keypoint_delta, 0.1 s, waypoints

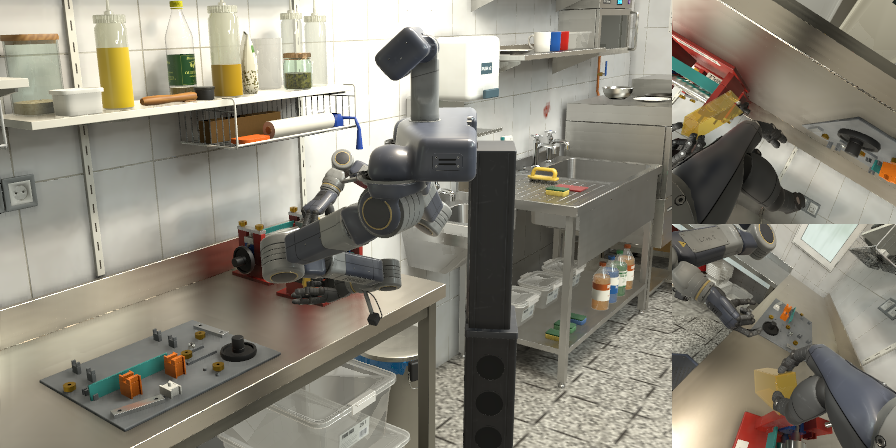R -58 561 1933, 0 99 -14, -69 -10 -71, 34, tips 17 34 121, 24 78 125, 12 90 125, -10 43 56, -22 42 51. L -114 633 1681, -99 -2 -16, 15 -51 -85, 78, tips 15 0 124, 23 -93 125, 6 -93 125, -10 -40 66, -21 -39 60. Base. Camera 768, -1 26 97, 100 3 0

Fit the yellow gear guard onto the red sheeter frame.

R500505508493498494511503516t499500500i499493499m494480498r500500500l500500500 L557512522489473539510474551t500500501i500500500m500500500r500500501l501500500 B500500499
